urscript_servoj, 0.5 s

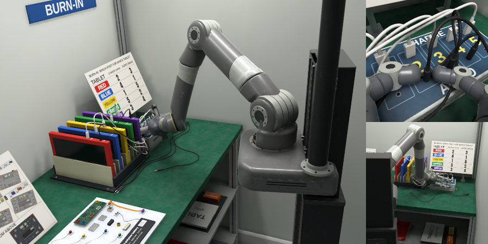R joints 45 54 11 113 31 -62 92, 618 -446 81, 63 -65 -42, -71 -70 2, 13, tips 0 -19 157, 30 124 158, 0 17 160, -30 125 157. Torso joints 784. Base. Camera 108 1139 854, 19 -89 -41, -98 -18 -6
servoj([0.7797, 0.9426, 0.1953, 1.9671, 0.5332, -1.0835, 1.6120])
rq_move(233)
set_thumb([0.000, -0.019, 0.157])
set_index([0.030, 0.124, 0.158])
set_middle([0.000, 0.017, 0.160])
set_ring([-0.030, 0.125, 0.157])
set_torso([0.784])
set_base([0.000, 0.000, 0.0000])

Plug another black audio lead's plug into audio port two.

servoj([0.7792, 0.9238, 0.1945, 1.9780, 0.5386, -1.0785, 1.6068])
set_thumb([0.000, -0.020, 0.158])
set_index([0.030, 0.125, 0.157])
set_middle([0.000, 0.018, 0.160])
set_ring([-0.030, 0.124, 0.157])
set_base([0.000, 0.000, -0.0002])
